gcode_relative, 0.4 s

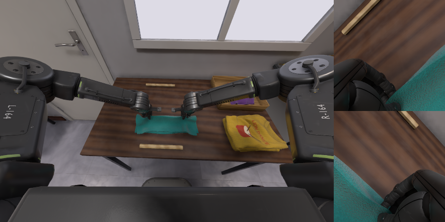R 471 -94 804, -23 0 -97, 97 0 -23, 2, tips 13 33 103, 18 48 105, 4 48 105, -11 42 103, -23 44 92. L 472 99 804, -24 0 -97, -97 -1 24, 3, tips 13 -32 103, 19 -47 105, 3 -47 105, -11 -41 102, -23 -43 92. Base. Head 0 54. Camera 128 0 1339, 59 0 -81, 0 -100 0

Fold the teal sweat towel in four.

T1 G91 G1 X1.4 Y0.0 Z-1.4 A0.0 B0.4 C0.0 S0.0
T2 G91 G1 X1.7 Y-0.1 Z-1.0 A-0.1 B0.6 C0.0 S0.0
